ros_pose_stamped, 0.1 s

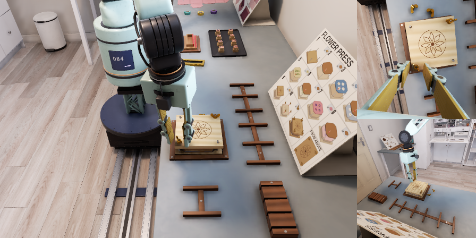R 866 326 75, -8 7 -99, 30 95 4, 42. Base. Camera 1473 363 674, -75 -4 -65, -2 100 -4
pose: {position: {x: 0.8660, y: 0.3260, z: 0.0753}, orientation: {x: -0.149, y: -0.988, z: -0.027, w: 0.042}}
gripper: {position: 0.0422}
base: {forward: 0.0000, left: 0.0000, turn_left: 0.000}

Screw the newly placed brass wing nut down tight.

pose: {position: {x: 0.8647, y: 0.3274, z: 0.0749}, orientation: {x: -0.119, y: -0.993, z: -0.003, w: 0.005}}
base: {forward: -0.0001, left: -0.0001, turn_left: 0.000}
